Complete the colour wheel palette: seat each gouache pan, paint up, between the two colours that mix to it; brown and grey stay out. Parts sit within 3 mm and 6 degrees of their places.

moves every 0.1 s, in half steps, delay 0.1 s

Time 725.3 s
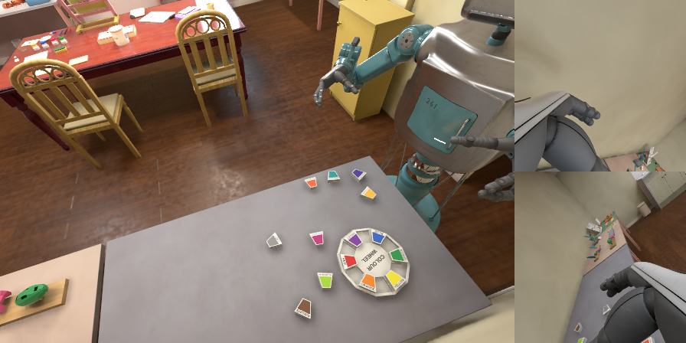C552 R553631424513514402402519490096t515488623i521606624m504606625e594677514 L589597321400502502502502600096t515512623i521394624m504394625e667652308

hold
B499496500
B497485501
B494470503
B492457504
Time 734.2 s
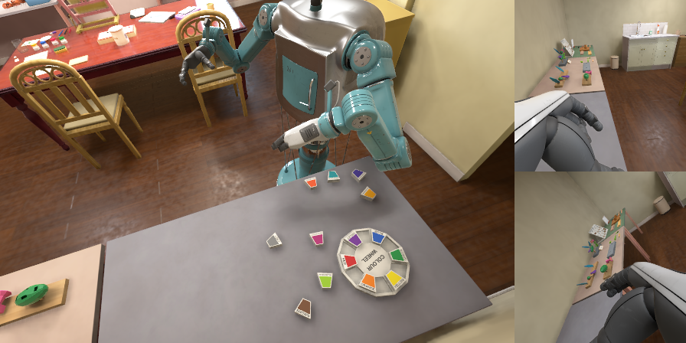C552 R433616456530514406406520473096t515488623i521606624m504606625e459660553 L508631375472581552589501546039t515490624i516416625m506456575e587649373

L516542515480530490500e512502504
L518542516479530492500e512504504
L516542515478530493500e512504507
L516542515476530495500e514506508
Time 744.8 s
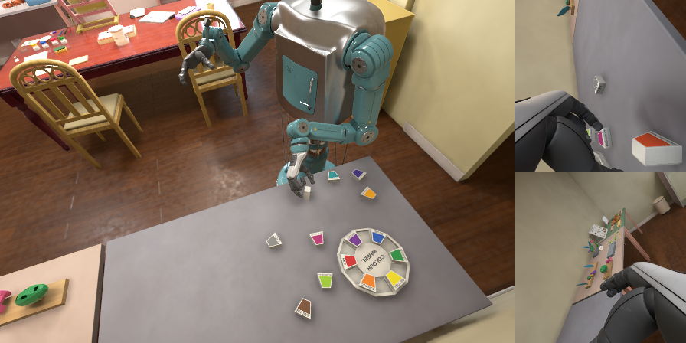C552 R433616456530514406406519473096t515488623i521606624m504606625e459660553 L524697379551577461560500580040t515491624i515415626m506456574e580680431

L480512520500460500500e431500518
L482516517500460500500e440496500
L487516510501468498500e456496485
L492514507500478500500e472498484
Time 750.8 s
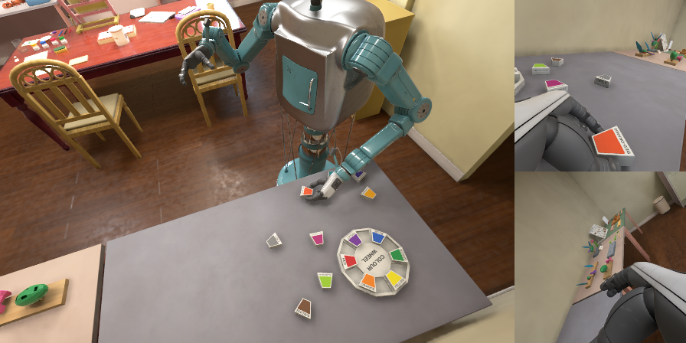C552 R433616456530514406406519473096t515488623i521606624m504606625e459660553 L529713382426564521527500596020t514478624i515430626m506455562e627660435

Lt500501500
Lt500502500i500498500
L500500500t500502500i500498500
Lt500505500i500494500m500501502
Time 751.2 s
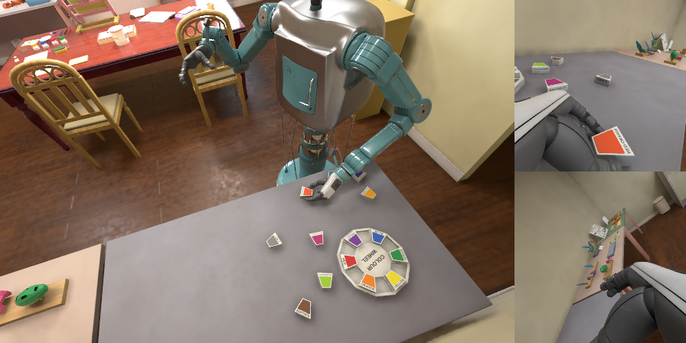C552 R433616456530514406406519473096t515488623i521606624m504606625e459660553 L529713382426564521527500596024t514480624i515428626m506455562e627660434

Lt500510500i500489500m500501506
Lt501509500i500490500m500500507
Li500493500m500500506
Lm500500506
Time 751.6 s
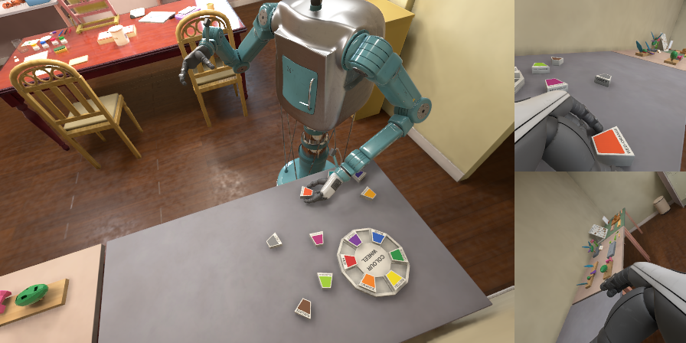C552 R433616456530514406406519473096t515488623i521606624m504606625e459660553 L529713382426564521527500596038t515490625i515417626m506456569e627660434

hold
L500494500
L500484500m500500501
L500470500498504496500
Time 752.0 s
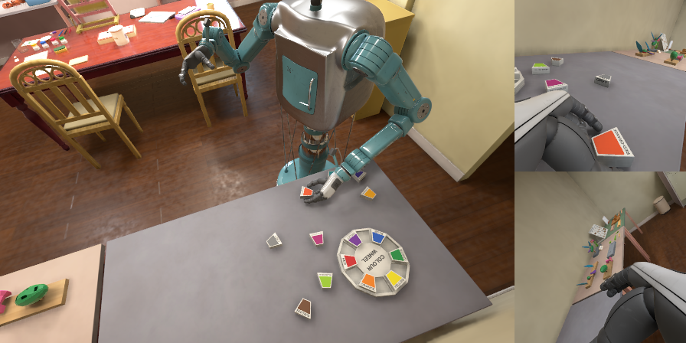C552 R433616456530514406406519473096t515488623i521606624m504606625e459660553 L529712382426564521527500596039t515490624i515416626m506456573e627660435

L499458502496510489500
L497454500493518482500m500500501
L497460500491524478500
L496470502491526476500
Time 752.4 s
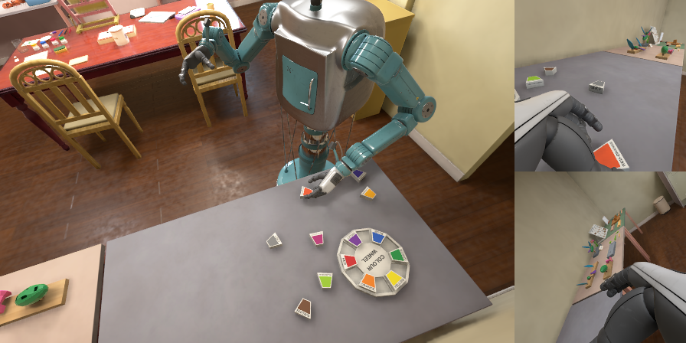C552 R433616456530514406406519473096t515488623i521606624m504606625e459660553 L529703383437574526538501592039t515491624i515416626m506456574e630657429

L495478504488526476500
L495486504488526476500
L496492505487526478500
L495494504484526478500
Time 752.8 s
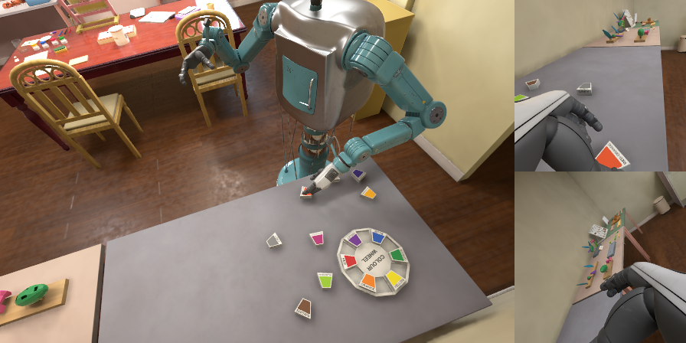C552 R433616456530514406406519473096t515488623i521606624m504606625e459660553 L528700384457586529556500583039t515491624i515416626m506456574e631654417

L494496505484524478500
L494496505483526480500
L494498505482526481500
L494500505482526481500
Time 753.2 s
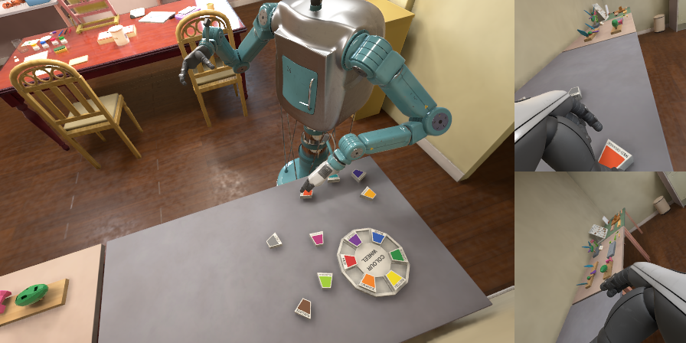C552 R433616456530514406406519473096t515488623i521606624m504606625e459660553 L528700384476594523570501571039t515491624i515416626m506456574e628653406

L492498507479526482500
L492498507479526482500
L494500505479526484500
L494500505478526486500
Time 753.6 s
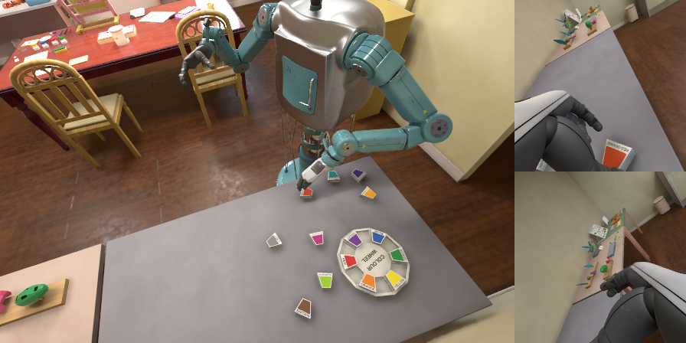C552 R433616456530514406406519473096t515488623i521606624m504606625e459660553 L527700385493599511583500556039t515491624i515416626m506456574e624652398

L494498508478524486500
L494498508477524488500
L495500506476526489500
L497502508476526489500
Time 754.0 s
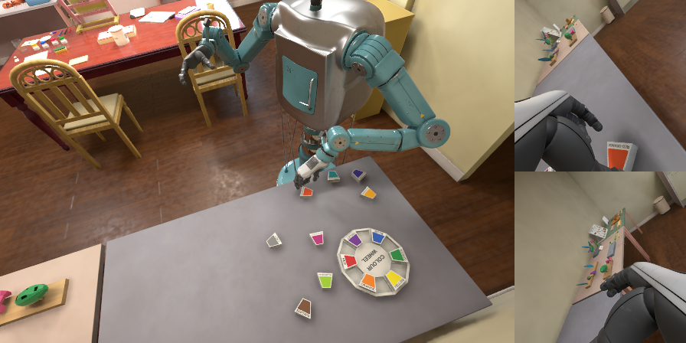C552 R433616456530514406406519473096t515488623i521606624m504606625e459660553 L526700386503600493592500539039t515491624i515416626m506456574e620652394

L497500510474526491500
L498500509475526494500
L501502508475526494500
L503502510474526495500
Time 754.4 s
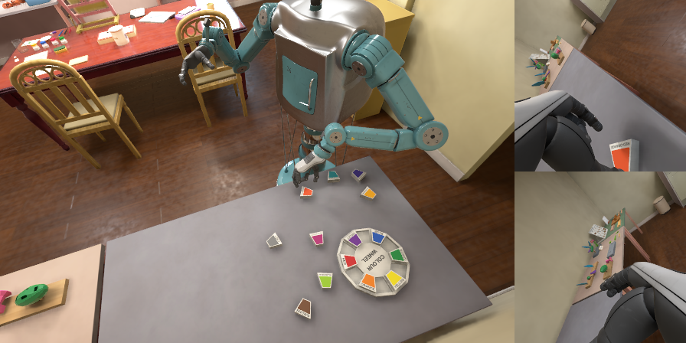C552 R433616456530514406406519473096t515488623i521606624m504606625e459660553 L526700387505596473598500520039t515491624i515416626m506456574e619652392

L503502512474526495500
L505502514474524498500
L508502513473524500500
L510506513473526500500
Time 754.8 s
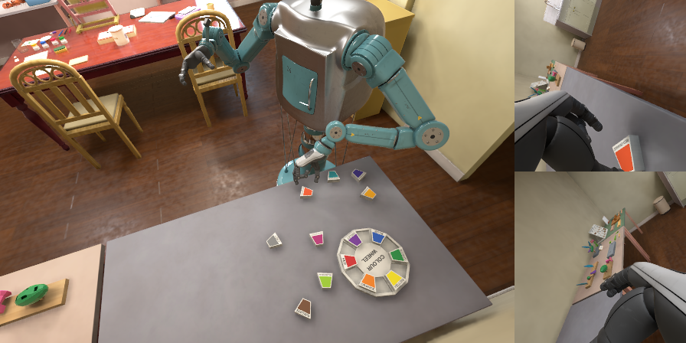C552 R433616456530514406406519473096t515488623i521606624m504606625e459660553 L527700389500589454600501501039t515491624i515416626m506456574e621651393

L509508512474526501500
L509510512473526502500
L510512510473526502500
L508514509478522503500
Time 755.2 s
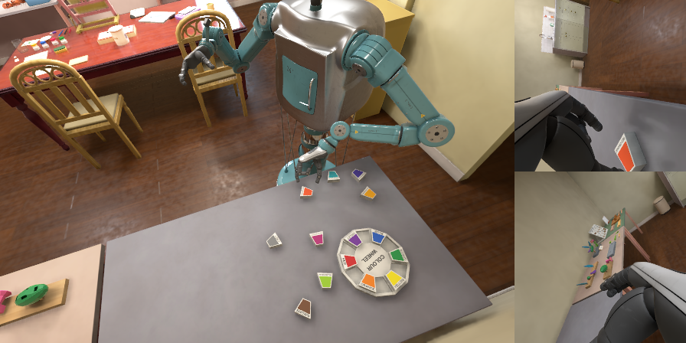C552 R433616456530514406406519473096t515488623i521606624m504606625e459660553 L529702391488577438598500482039t515491624i515416626m506456574e625648395

L504512505484516505500
L503510502490510503500
hold
hold
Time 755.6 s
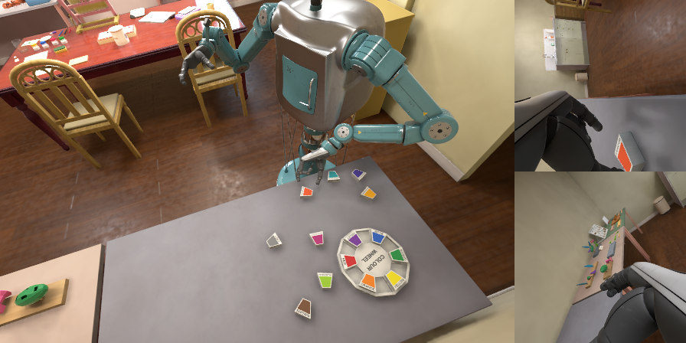C552 R433616456530514406406519473096t515488623i521606624m504606625e459660553 L529703392481572433596500473039t515491624i515416626m506456574e627647397

hold
L497508490
L494518481
L494528475
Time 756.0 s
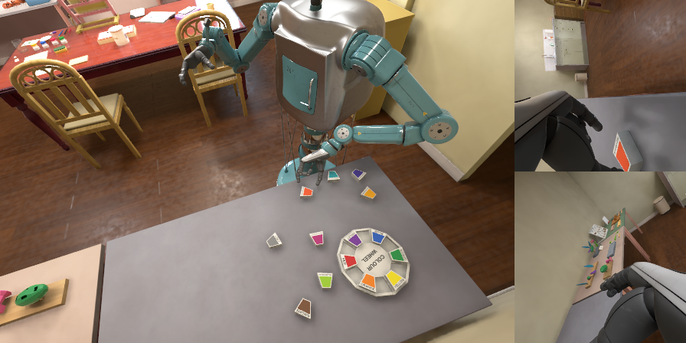C552 R433616456530514406406519473096t515488623i521606624m504606625e459660553 L529705390482572433596500473039t515491624i515416626m506456574e627647396

L493530472
L494526475
L495518484t500498500i500502500
L497510490t500492500i500507500
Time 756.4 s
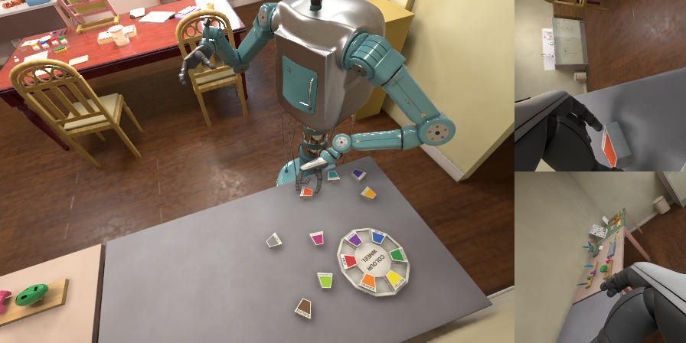C552 R433616456530514406406519473096t515488623i521606624m504606625e459660553 L527711384482572433596500474039t515490624i515416626m506456574e625649396

L499506494t500489500i500511500
Lt500489500i500512500
Lt500490500i500512500
Lt500501499i500503499
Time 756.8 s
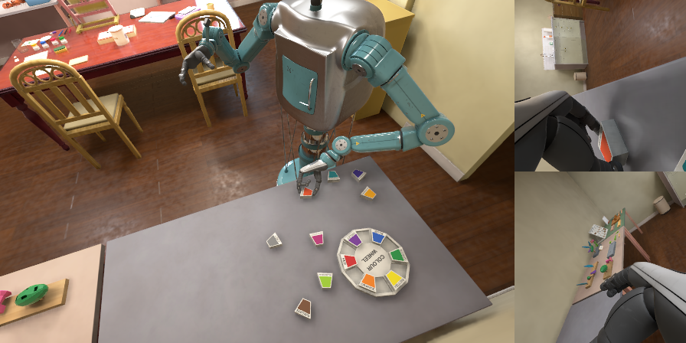C552 R433616456530514406406519473096t515488623i521606624m504606625e459660553 L527711384482572433596500474025t515481625i515426626m506456574e625649396

Lt500497499i501506498m500500498
L500498500t501492498i502509497m500500497
L499488502t501489498i501509498m500500497
L498474499t501488499i501510499m500500497
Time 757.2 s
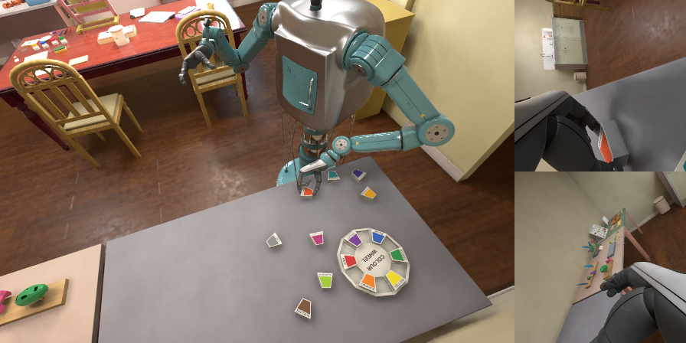C552 R433616456530514406406519473096t515488623i521606624m504606625e459660553 L527710384482572433596500474025t515482624i515427625m507456572e625648395

L502460487500492500500m500500497e500478477
L509452472500482500500t501490499m500500497
L514454451500476500500i501511498m500500497
L522464434500474500500
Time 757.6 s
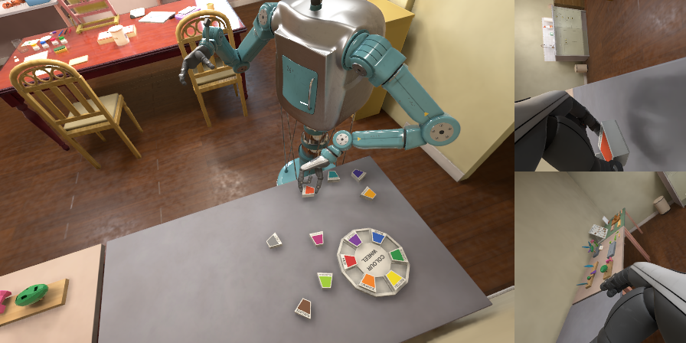C552 R433616456530514406406519473096t515488623i521606624m504606625e459660553 L529701378489572431599500484025t516482625i515427626m507456568e625643390

L528474416500472500500t500490498m500500497
L532484401500470500500
L534492395500470500500m500500497
L535494394500472500500
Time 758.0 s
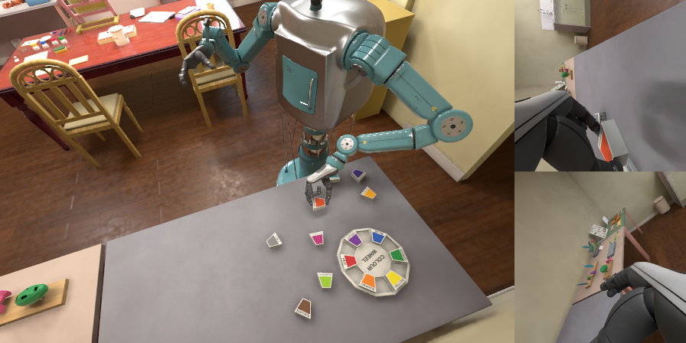C552 R433616456530514406406520473096t515488623i521606624m504606625e459660553 L536697357504572431600500506025t515482624i515427626m507456565e626635385

L536496395500472500500e497468478
L535500396498472499500m500499499e490480480
L535502396498470499500e489490484
L534502395500470500500
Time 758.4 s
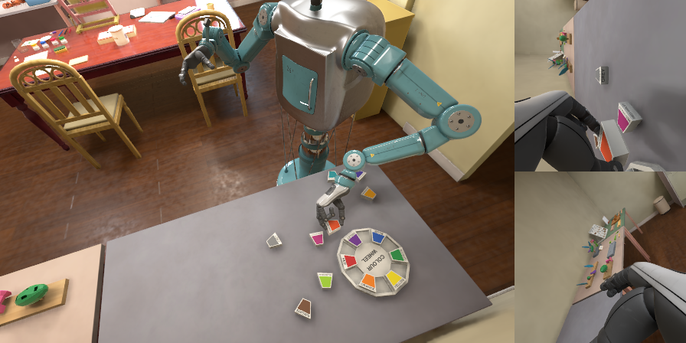C552 R433616456530514406406519473096t515488623i521606624m504606625e459660553 L545697335519572433596500527025t515482624i515427626m507455563e624630380

L534506395500472500500
L535510396498472499500
L531516408498472499500
L525518424500472500500
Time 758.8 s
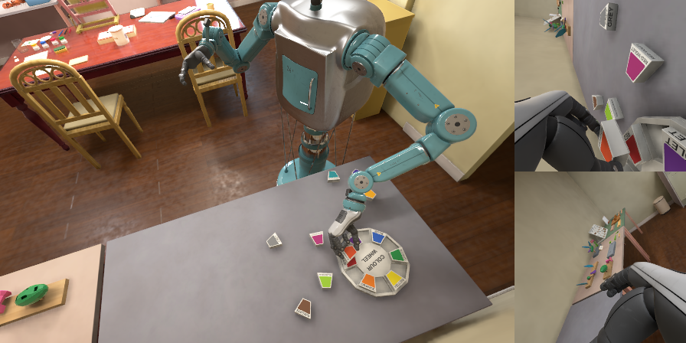C552 R433616456530514406406520473096t515488623i521606624m504606625e459660553 L553699313533572439588500547026t515482624i515427626m507455563e620634379

L517520448500478500500
L508516469500486500500
L504510488
hold
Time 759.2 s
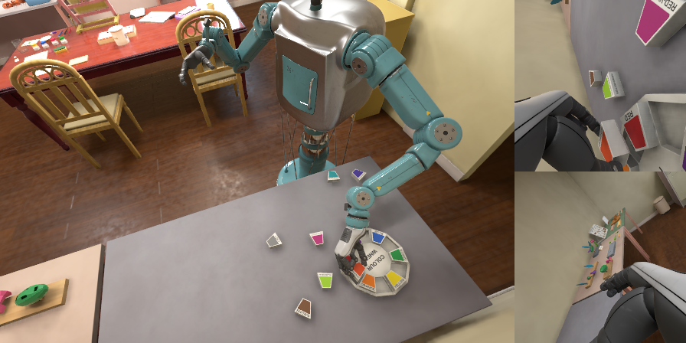C552 R433616456530514406406520473096t515488623i521606624m504606625e459660553 L555703305540572444582499557026t515482624i515427626m507455563e615640379

L500500500
hold
hold
L500506497
L501512496500498500500
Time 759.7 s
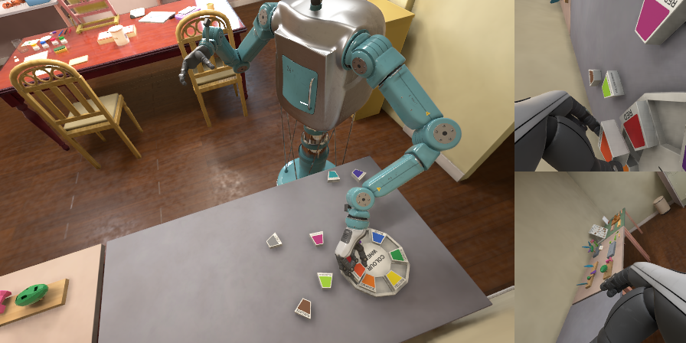C552 R433616456530514406406519473096t515488623i521606624m504606625e459660553 L556703305539572443582499557026t515482624i515427626m507455563e615640379

L501516498
L500518500
L500516500
L500516500
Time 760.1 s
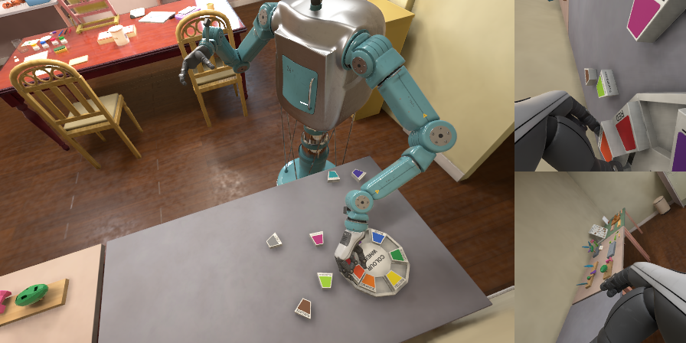C552 R433616456530514406406520473096t515488623i521606624m504606625e459660553 L556707304540572444582499557026t515482624i515427626m507455563e614643380

L500514500
L500510500t500492499i501508499
L500508500t500497500i500503500
Lt500501500i500499500
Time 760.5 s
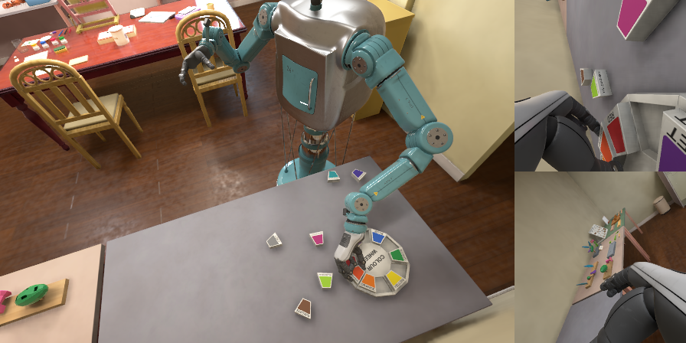C552 R433616456530514406406519473096t515488623i521606624m504606625e459660553 L556710304540572444582499557026t515482624i515427626m507455563e613645380

L500502500t500501500i500499500
Lt500502500i500498500
Lt500502500i500498500
Lt500505500i500493500m500501502
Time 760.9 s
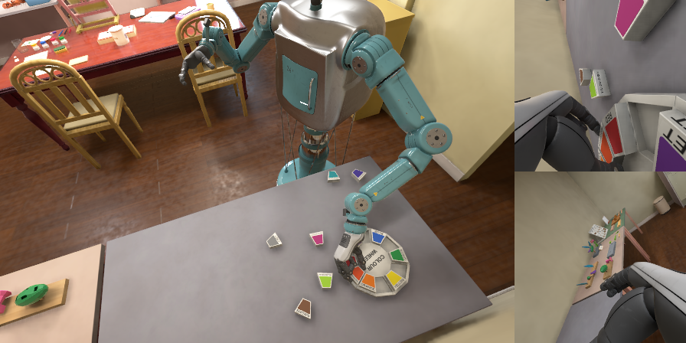C552 R433616456530514406406519473096t515488623i521606624m504606625e459660553 L556710304540572444582499557030t515484624i515425626m507455563e613645381

Lm500501505
Lt500502500m500502507
L500498500t500501500m500501507
L500490500t500503500i500497500m500500506
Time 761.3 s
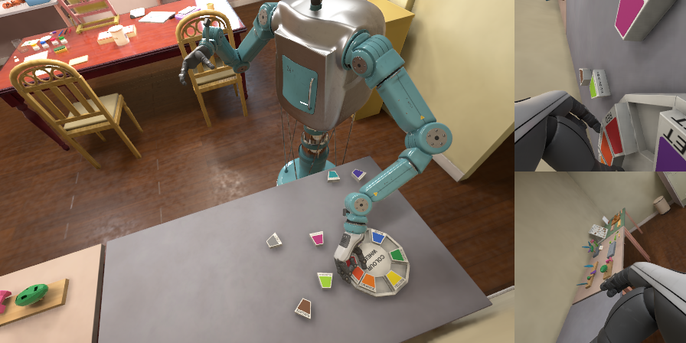C552 R433616456530514406406519473096t515488623i521606624m504606625e459660553 L556710304540572444582499557035t515488624i515418626m507457570e613645381

L502478501500502500500t500502500
L507464510499510502500t500502500
L514456521499520502500
L519464532500526500500e545416486
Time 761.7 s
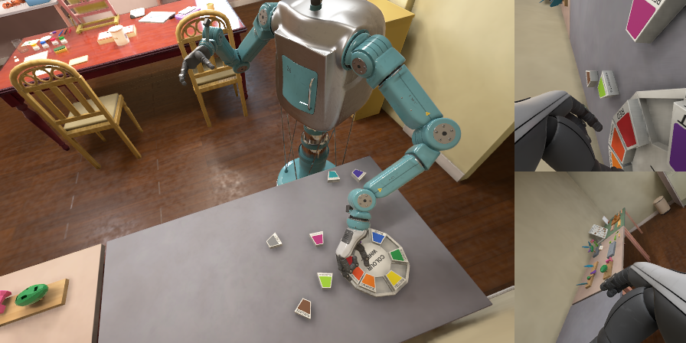C552 R433616456530514406406519473096t515488623i521606624m504606625e459660553 L557703307535572440586500551039t515490624i515416626m507456574e619636379

L518474539503526500500e540420493
L518482546504526501500e542448514
L524488558503530500500m500500501e557482548
L536492569500532500500e564496568
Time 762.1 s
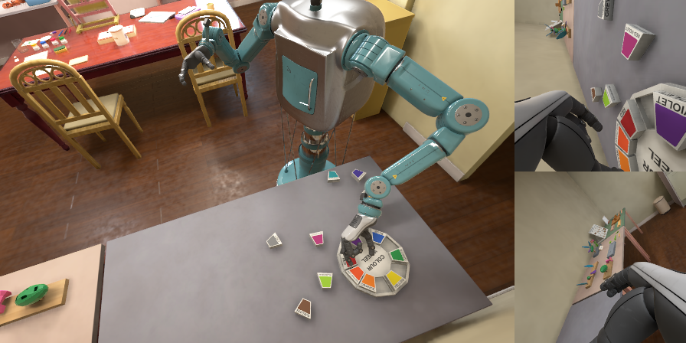C552 R432616456530514406406519473096t515488623i521606624m504606625e459660553 L560698317521574436595500532039t515490624i515416626m507456574e629625383

L542492574500532500500e565490576
L542494574501532498500e556486575
L534498561501528498500e542486561
L525500544502520501500e524490541
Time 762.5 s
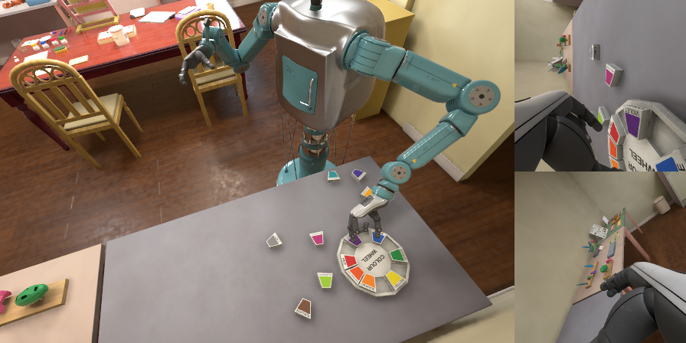C552 R433616456530514406406519473096t515488623i521606624m504606625e459660553 L568697332506574433600500509039t515491624i515416626m507456575e641622398

L519504534502516501500e519494534
L518504533501514498500e519504542
L518502533501514498500e515514546
L514500531500514500500e512514544
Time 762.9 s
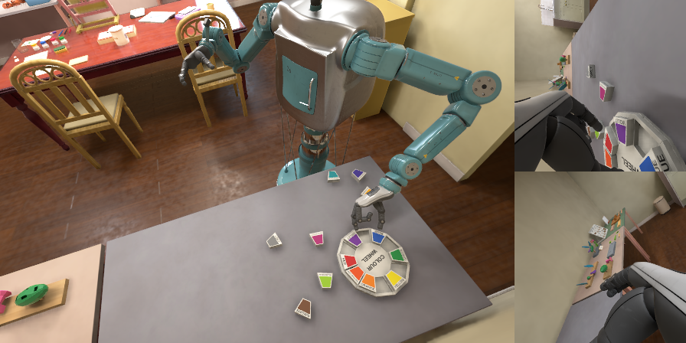C552 R433616456530514406406519473096t515488623i521606624m504606625e459660553 L572697339499575433600500498039t515491624i515416626m507456575e645623407

L516500529500514500500e510512543
L516502529501514498500e509512542
L514500531501514498500e508508539
L514498531500516500500e507506538
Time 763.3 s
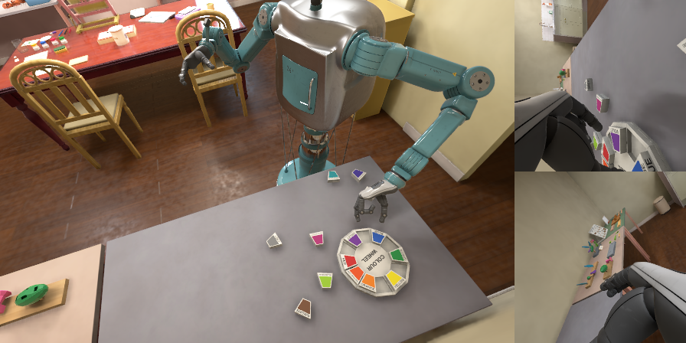C552 R433616456530514406406519473096t515488623i521606624m504606625e459660553 L575697346492575434599499488039t515491624i515416626m507456575e647625416

L522500544502522501500e502528567
L532500564502530501500e494552605
L537500578502536501500e482560614
L537502580500538500500e474552598
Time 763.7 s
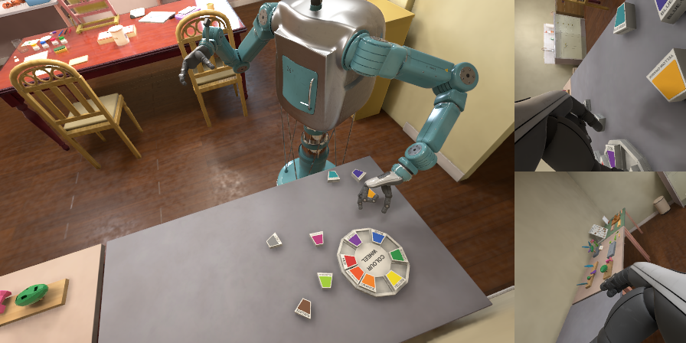C552 R433616456530514406406519473096t515488623i521606624m504606625e459660553 L581697359479575438595500468039t515491624i515416626m507456575e646634436

L538508579501538498500e472542581
L540512577502538497500e470536567
L537516570502538497500e470534547
L533520562502536497500e479522524
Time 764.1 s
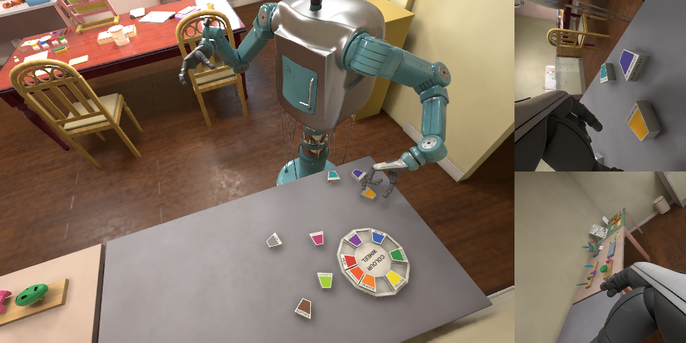C552 R433616456530514406406519473096t515488623i521606624m504606625e459660553 L588699376463576446582500443039t515491624i515416626m507456575e639642451

L525522544502530497500
L517522528501522498500
L509514514503514500500
L504506505
